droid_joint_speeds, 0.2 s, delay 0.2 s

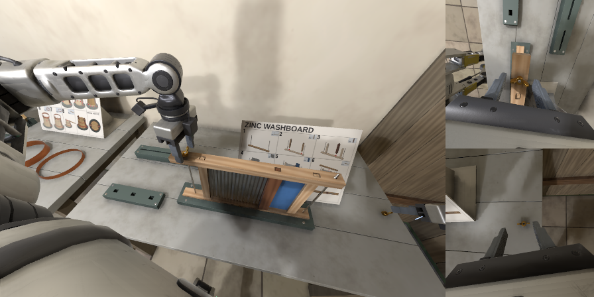R joints 72 58 -102 57 -62 39 -41, 559 -443 86, 42 22 -88, 44 -90 -1, 54. L joints 99 68 -95 127 95 -91 153, 345 255 276, 0 0 -100, 100 7 0, 55. Torso joints 466. Base. Head 24 45. Camera 115 33 582, 65 29 -70, 41 -91 0

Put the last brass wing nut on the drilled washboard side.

[-0.02, -0.02, 0.01, -0.04, 0.02, 0.00, -0.03, 0.51, 0.00, 0.00, 0.00, 0.00, 0.00, 0.00, 0.00, 0.50, 0.000, 0.000, 0.000, 0.00, 0.00, 0.00]
